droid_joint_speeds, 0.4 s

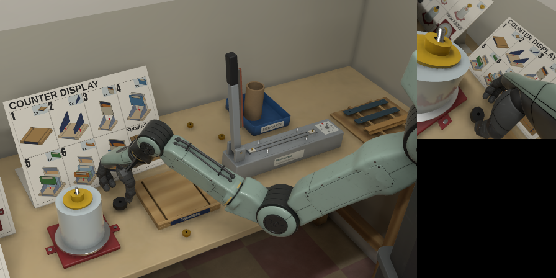R joints -65 36 80 -12 -80 18, 405 638 65, 0 0 -100, 70 71 0, 56, tips 20 18 149, 31 94 150, 8 94 150, -14 48 80. Torso joints 574. Camera -740 520 1101, 80 -8 -60, -7 -100 4

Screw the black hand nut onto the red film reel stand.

[-0.02, -0.03, -0.08, -0.07, 0.09, 0.09, 0.51, 0.000, 0.000, 0.000, 0.000, 0.000, 0.000, 0.000, 0.000, 0.000, 0.000, 0.000, 0.000, 0.000]
